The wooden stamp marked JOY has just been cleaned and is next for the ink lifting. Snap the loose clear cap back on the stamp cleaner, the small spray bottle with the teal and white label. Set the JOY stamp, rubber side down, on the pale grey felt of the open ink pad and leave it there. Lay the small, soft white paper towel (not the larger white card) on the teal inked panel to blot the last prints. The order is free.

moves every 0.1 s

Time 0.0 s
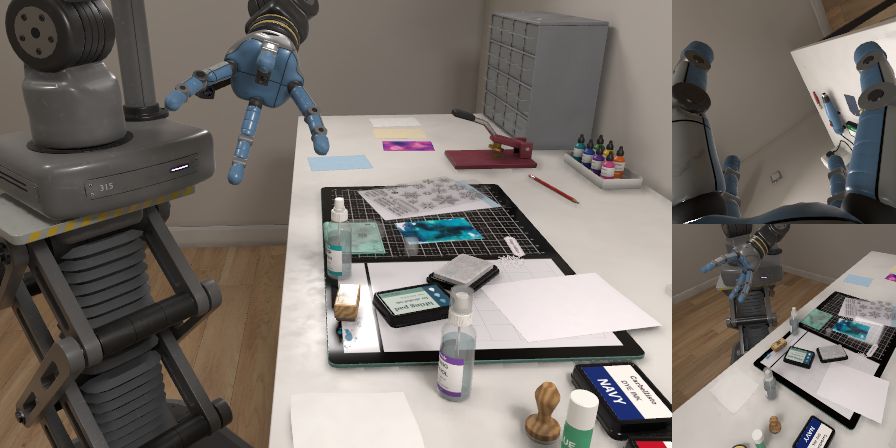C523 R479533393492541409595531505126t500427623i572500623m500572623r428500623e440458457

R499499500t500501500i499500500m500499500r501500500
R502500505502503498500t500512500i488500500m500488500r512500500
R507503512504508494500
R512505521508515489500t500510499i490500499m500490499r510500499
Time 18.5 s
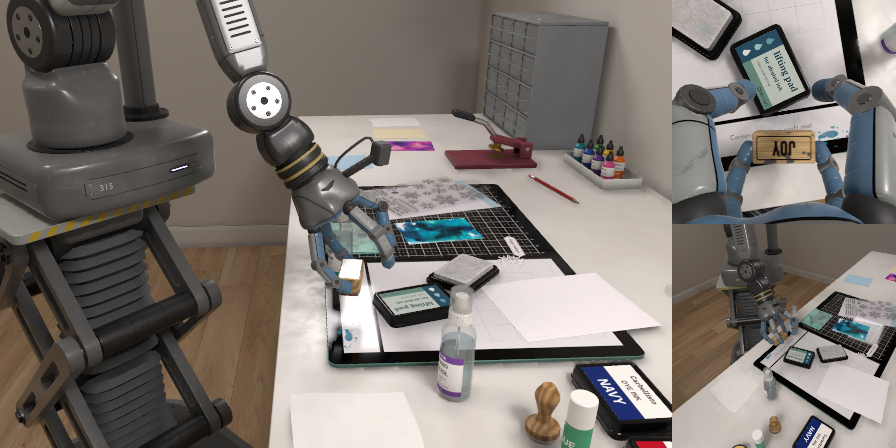C523 R510580417557582493434540437069t500462623i537500623m500545624r455500624e450474438

R510491510500504502500m500472493r529500493
R517488515501506503500m500471492r530500492
R524487520501509503500m500470492r531500492
R529488523500511502500m500469491r532500491
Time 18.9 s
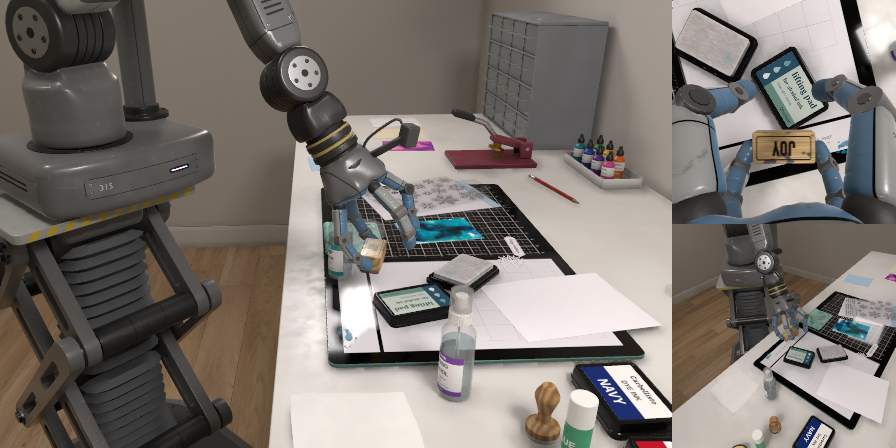C523 R519576425552585489426538445069t500462623i537500623m500544624r455500624e452472445

R532489526499513502500m500468491r533500490
R535490528499515500500m500467490r534500490
R536492529498517498500m500466490r535500489
R534496526498517497500m500465489r536500488
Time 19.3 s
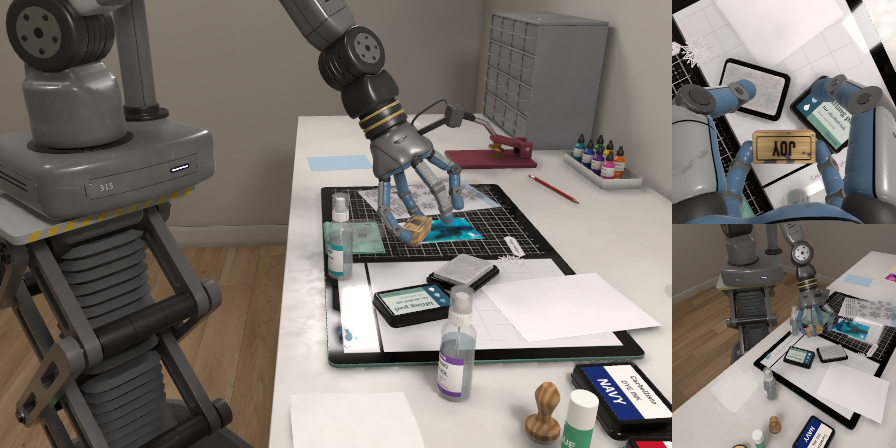C523 R534573437548584476415537462069t500462623i537500623m500544624r456500624e459475456

R529500523498515496500m500464489r537500488
R521503517498512496500m500463488r538500487
R513504511499508497500m500462487r539500486
R505503505500504498500m500461487r540500486
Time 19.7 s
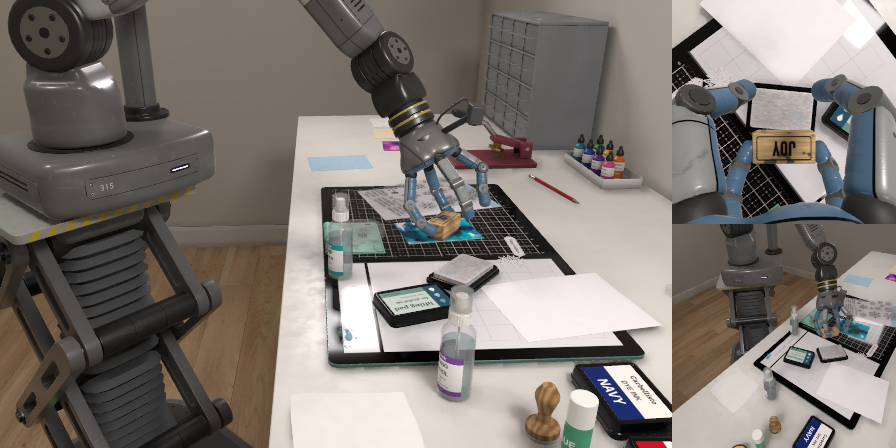C523 R542575443547582467412541476069t500462623i537500623m500544623r456500623e465482463

Rm500460486
R498499500500500500500m500459485r541500485
Rr542500485
R499498500m500458485
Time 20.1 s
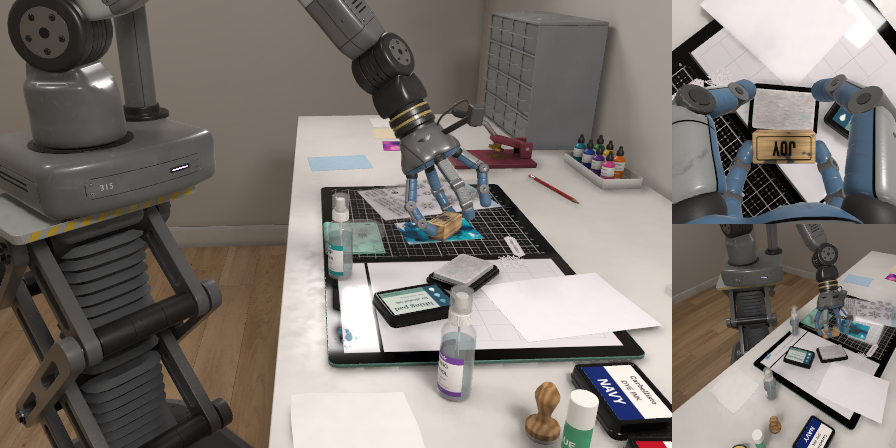C523 R542575443547582467412541476068t500462623i537500623m500544623r456500623e465483464

hold
hold
R505505495
R511511491
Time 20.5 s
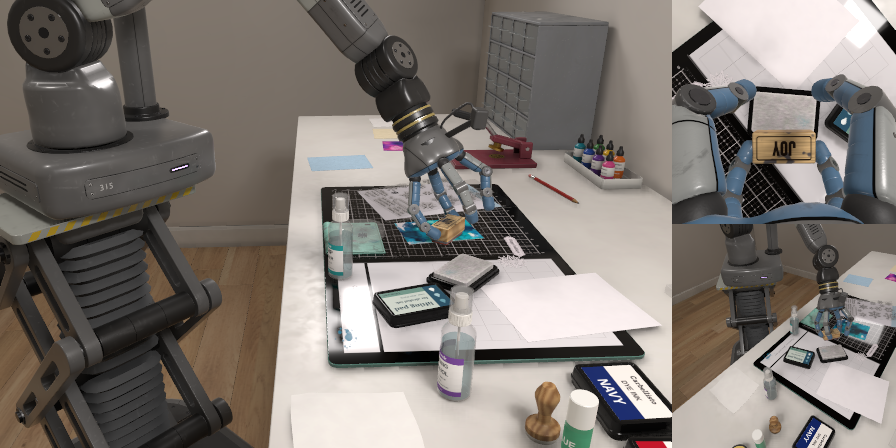C523 R544577442547582467412541476068t500462623i537500623m500544624r456500623e466484463

R514513490
R513513491
R508512493
R504510496
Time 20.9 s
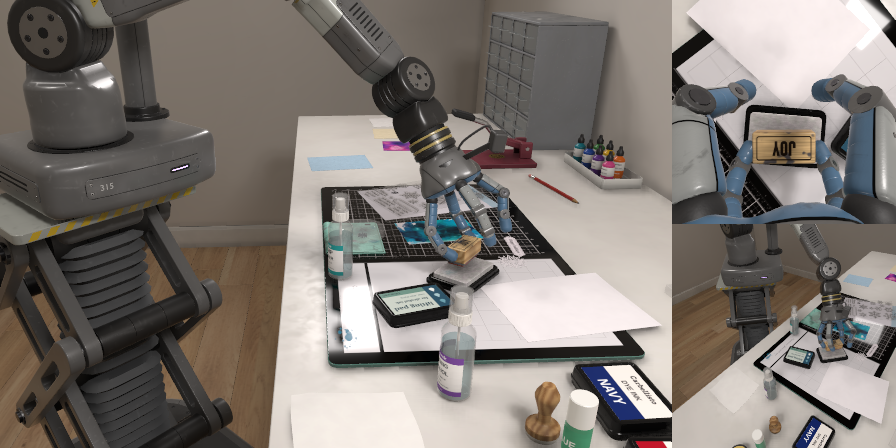C523 R549583438547582467412540476068t500462623i537500623m500544624r456500623e469493461

R501508499
R500507500
R499504500
hold
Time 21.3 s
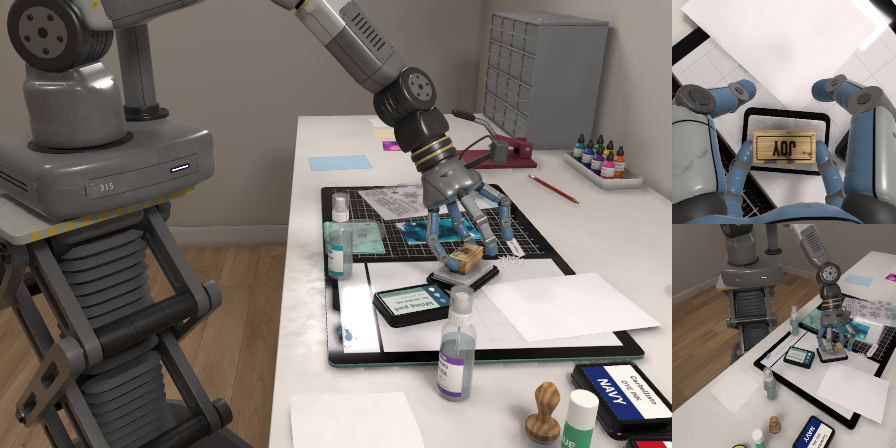C523 R550586438547582467412541476069t500462623i537500623m500544623r456500623e470496461

hold
hold
Rt500486500i514500500m500470492r530500492
Rt500483500i517500500m500474494r526500494
Rm500476495r524500495
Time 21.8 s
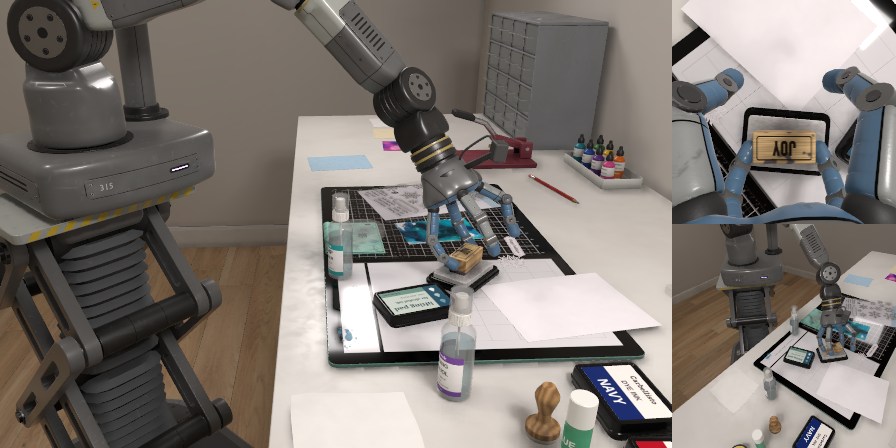C523 R550586438547582467412541476083t500449623i550500623m500545623r456500623e470496461

Rm500477496r522500496
Rm500479496r520500496
Rm500480497r518500497
Rm500482497r517500497
Rm500484498r515500498
Rm500486498r513500498
Rm500488498r511500499
Rm500489499r509500499
Rm500491499r508500499
Rm500493500r506500500
Rm500494500r504500500
Rm500496500r502500500
Rm500497500r501500500
Rm500499500r499500500
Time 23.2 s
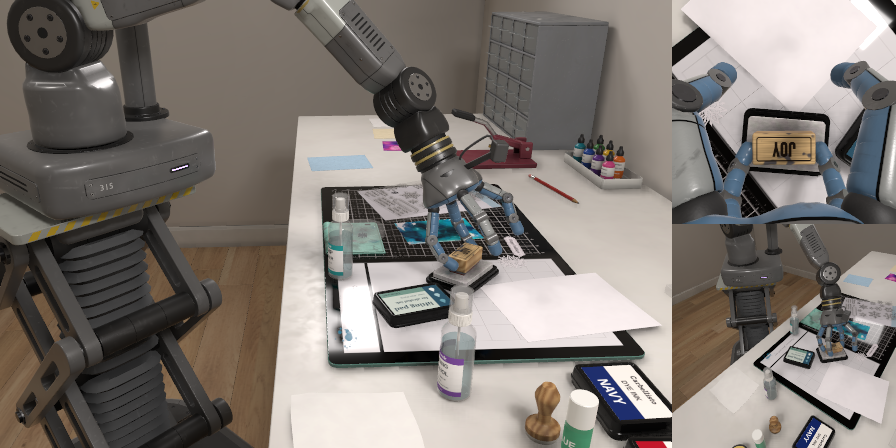C523 R550586438547582467412541476087t500445623i554500623m500546623r454500623e470496461

Rm500501500r498500501
Rm500502500r497500501
Rm500504500r497500500
Rm500504500r497500500
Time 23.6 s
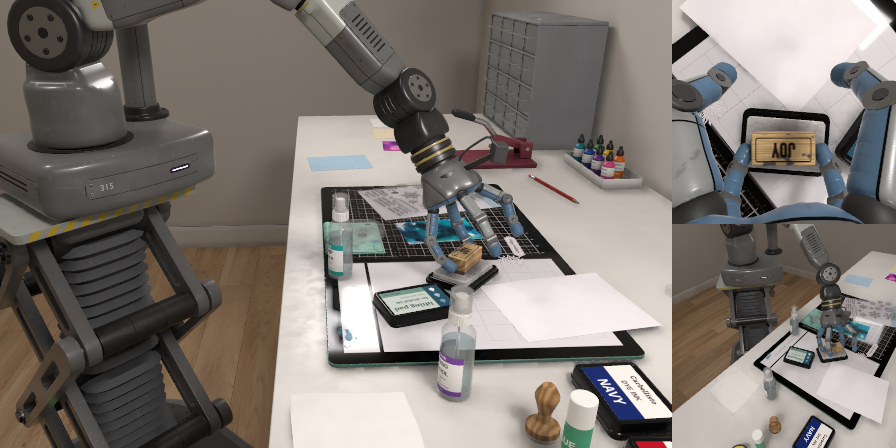C523 R550586438547582467412541476090t500445623i554500623m500549623r450500624e470496461

Rm500505500r496500499
Rm500505499r496500499
hold
Rm500502500
hold
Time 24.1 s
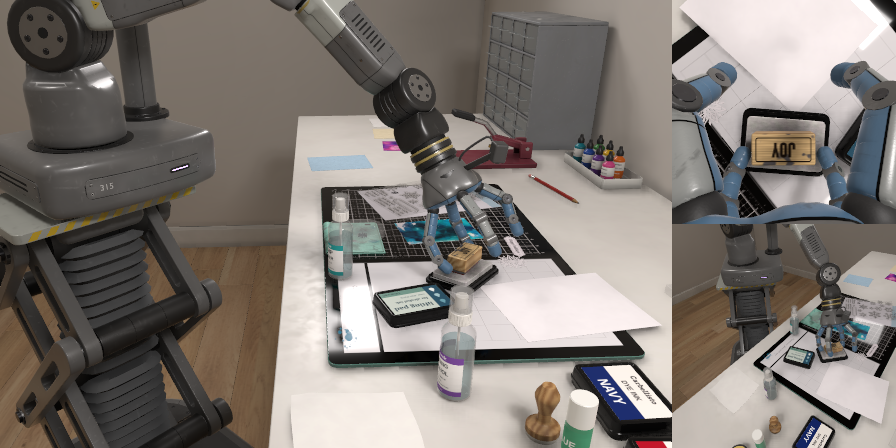C523 R550586438547582467412541476096t500445623i554500623m500555623r445500623e470496461

hold
hold
R499491500
R498481499t500507500i494500500m500494500r507500500
R496468497500501500500t500513500i488500500m500488500r513500500
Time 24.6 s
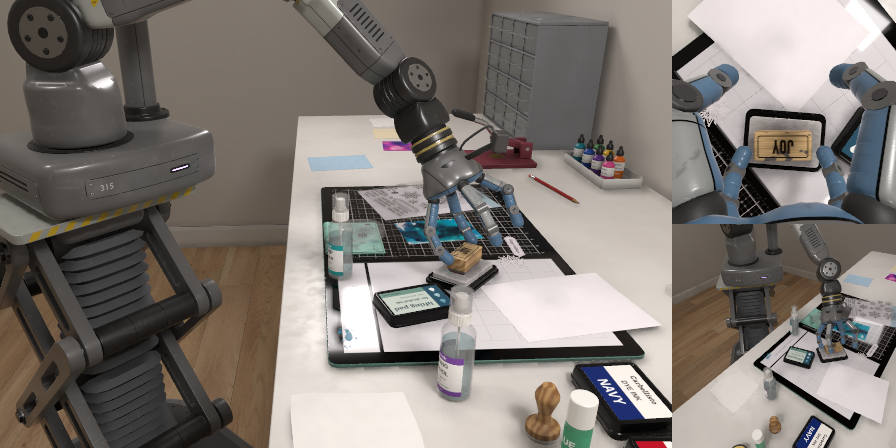C523 R550581438547582467412541476089t500449623i551500623m500552623r449500623e470493461

R494458494i488500500m500488500r513500500
R490452489500503501500i488500500m500488500r512500500
R485452482501504502500t500503500i495500500m500495500r505500500
R479458474501505501500t500503500i495500500m500495500r504500500
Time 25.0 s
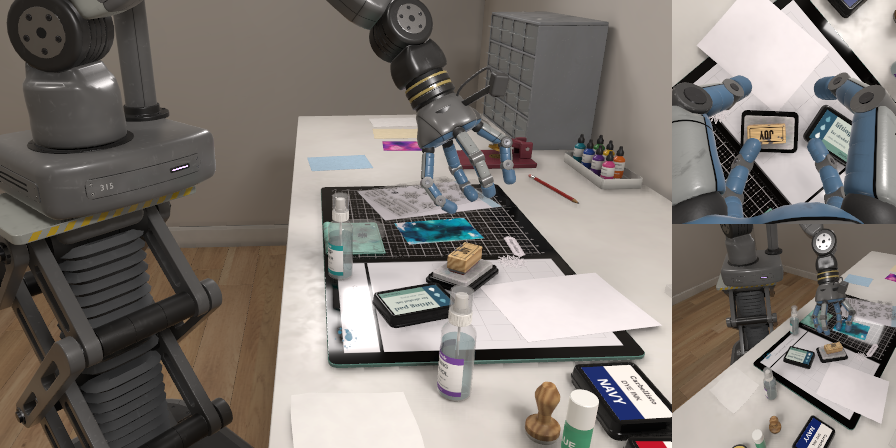C523 R545561432545583466411540480068t500459623i540500623m500540623r461500623e463480459

R473467467501506501500t500504500
R469479461502507502500t500502500i497500500m500496500r503500500
R467489457502507502500t500507499i490500498m500489498r511500498
R466498456501507501500t500503499i496500499m500496499r504500499
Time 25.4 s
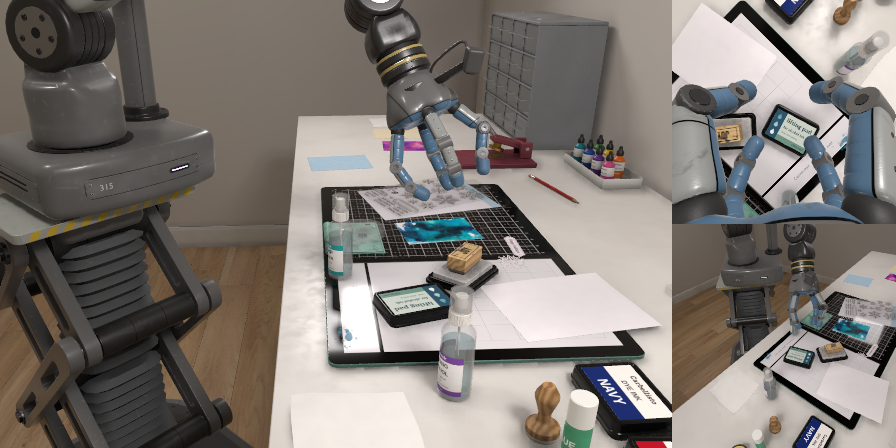C523 R532554414540584463408539490055t500464623i533500622m500533623r467500622e454471453

R466505456501507501500t500501500i502500500m500502500r498500500
R467511457501507502500t500498501r495500501
R469514458501507502500
R469518459501507501500
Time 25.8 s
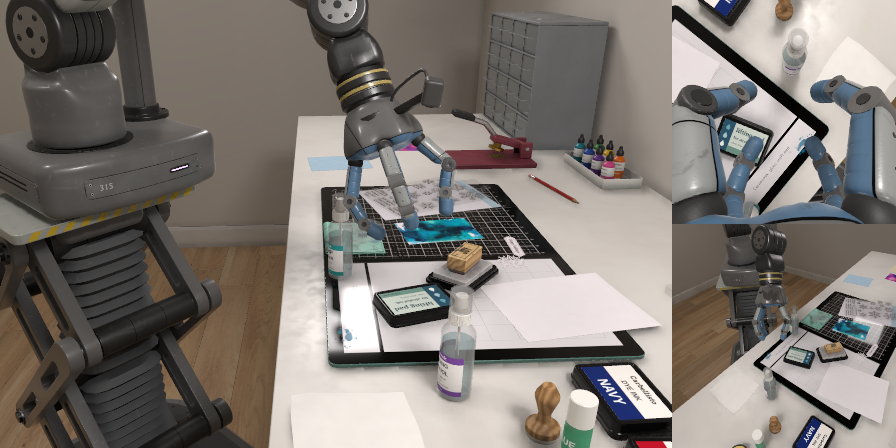C523 R519560396534586461407537500060t500463623i536500623m500536623r464500623e450470444

R470521458501507501500
R472524459501506501500
R474526460501506501500
R477527462501506501500
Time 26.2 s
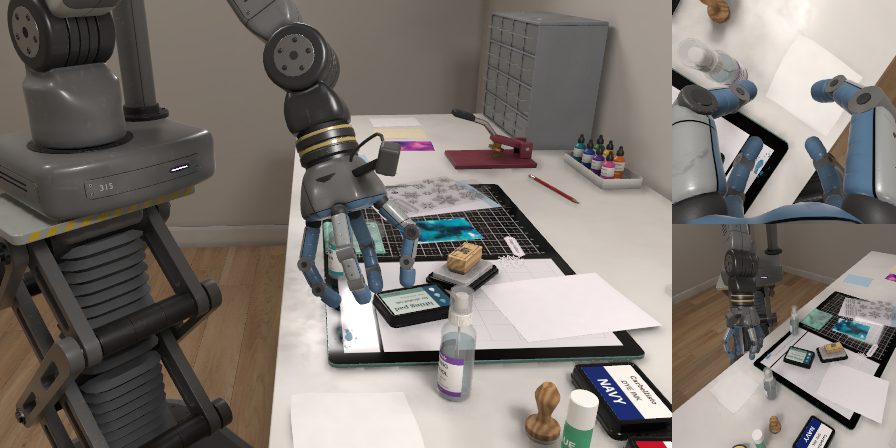C523 R507571378529587460407535509060t500463623i537500623m500536623r464500623e449476433

R481527465501505501500
R489523473
R496517481500502500500
R499509491
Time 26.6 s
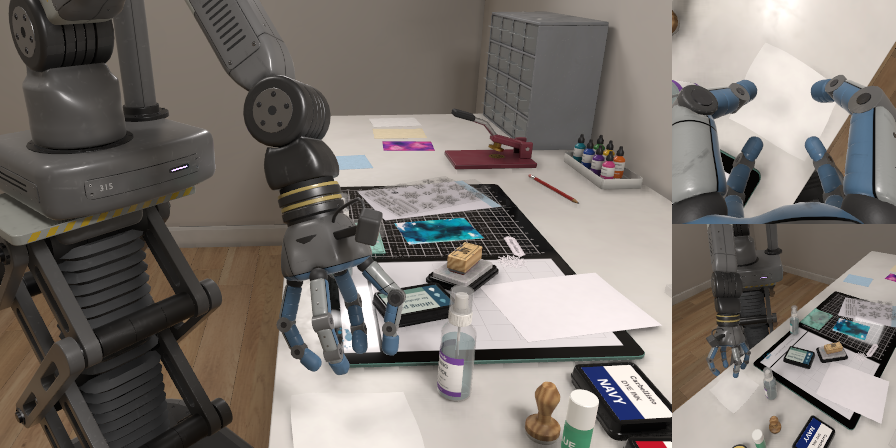C523 R504581367526588460407534514060t500463623i537500623m500536623r464500623e450485425

hold
R499498500
hold
R499499500
R500502498499503500500
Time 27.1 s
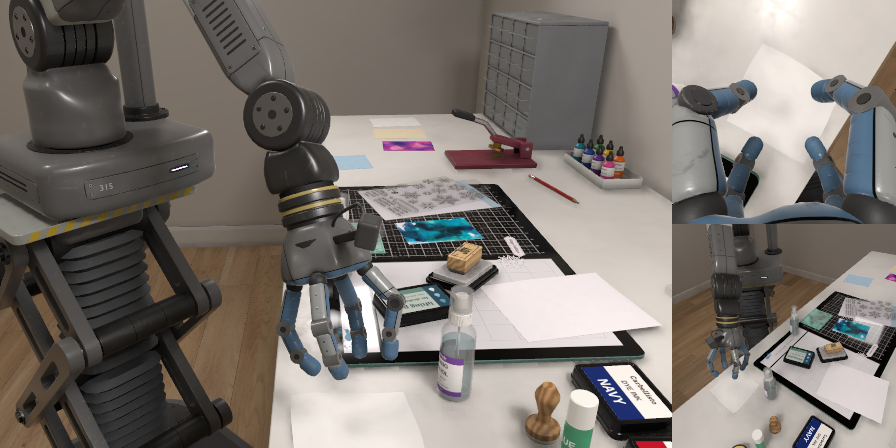C523 R504581367526588459407534514060t500463623i537500623m500536623r464500623e450486425

R501504496499506500500
R501506495500509500500
R501507494500510500500
R501508494499511500500
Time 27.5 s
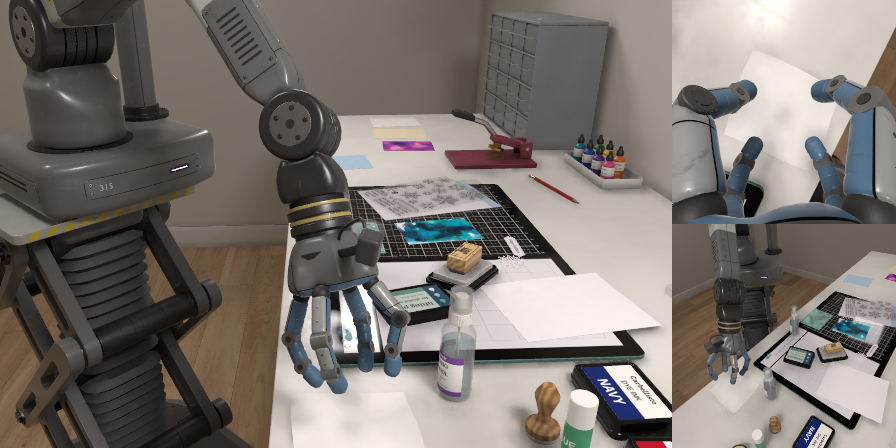C523 R504584365521587456409534524060t500463623i537500623m500536623r464500623e453491424

R501508494499511500500
R501508494500511500500
R501509494500511500500
R501508494499510500500
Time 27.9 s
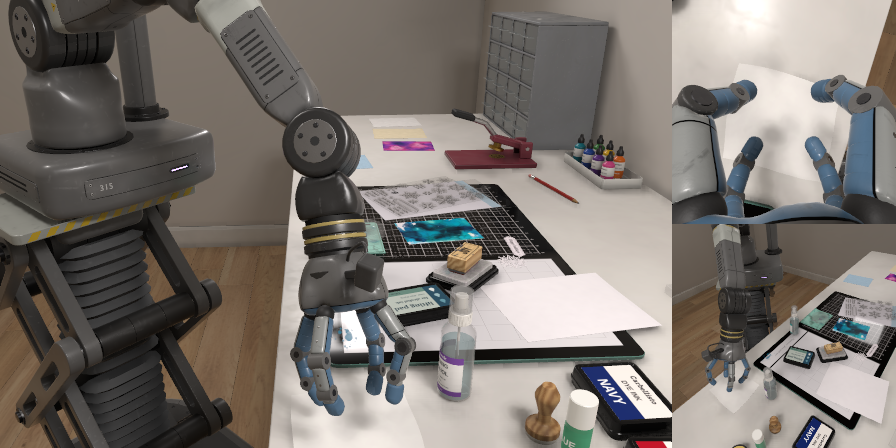C523 R505588362513587453414534539060t500463623i537500623m500536623r464500623e455498424

R501508495499509500500
R500507496500507499500
R500507497500505499500
R499507498
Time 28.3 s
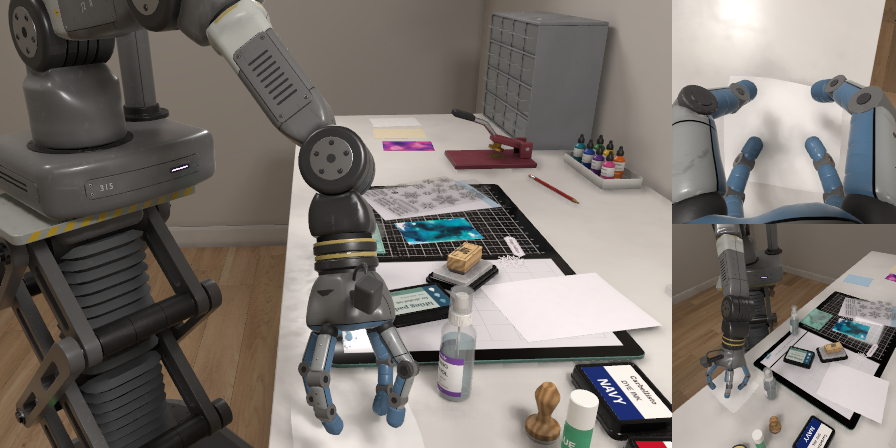C523 R506592360509587452419535548060t500463623i537500623m500536623r464500623e457504423

R499508499
R499508500
R499509500
R499505500
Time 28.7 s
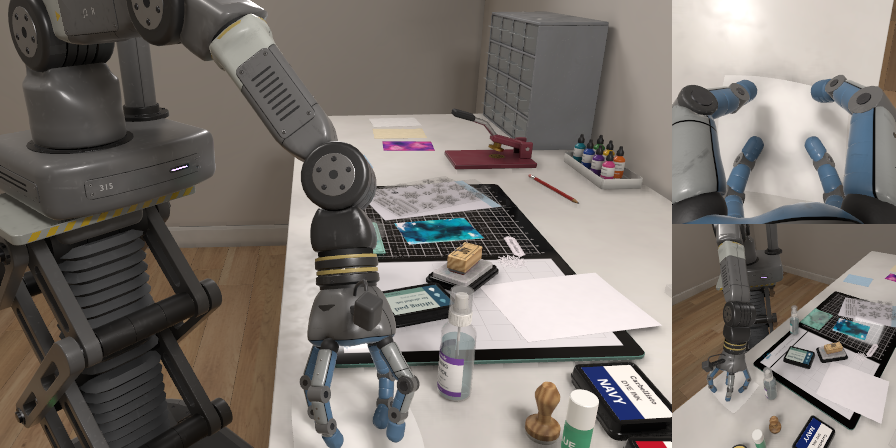C523 R506595360509587452420535548060t500463623i537500623m500536623r465500622e457507423

hold
Rr498500501
Rm500502501r497500502
Rt500501500m500501501r498500501
R498504500t500507498i490500498m500491499r508500499
R498505501t500515495i479500494m500480494r519500494
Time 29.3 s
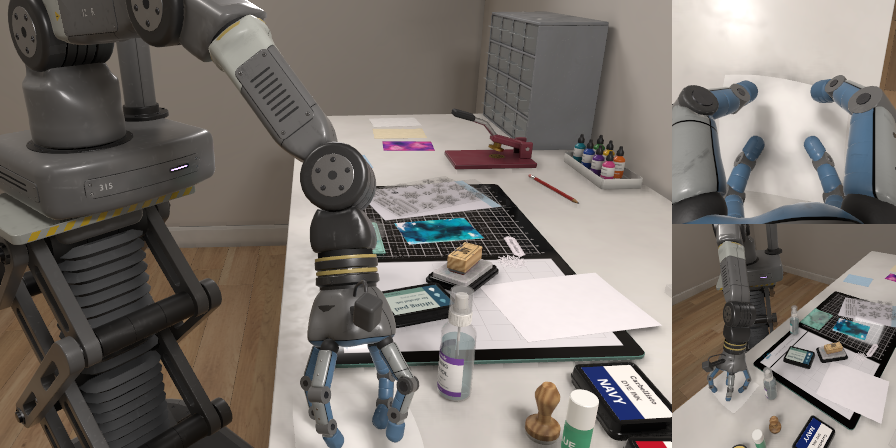C523 R506595360509587452420535548055t500465623i535500622m500534622r467500622e457507423

R499505501t500523491i469500487m500469487r530500487
R499502502t500522491i470500486m500471485r529500486
R498499503t500513496i484500494m500484494r516500494
R498499502t500486508i516500511m500516511r484500511
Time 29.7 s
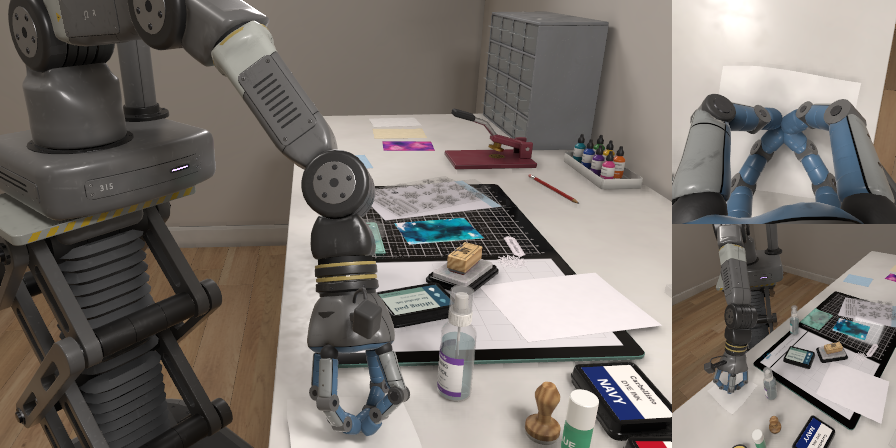C523 R506597361509587452420535548004t500490614i506500613m500507612r494500612e458507423

R499500502t500484509i520500511m500520511r480500511
R499500502t500490506i515500507m500515507r485500507
R498501503m500508503r492500503
Rt500503501i499500501m500504503r496500503
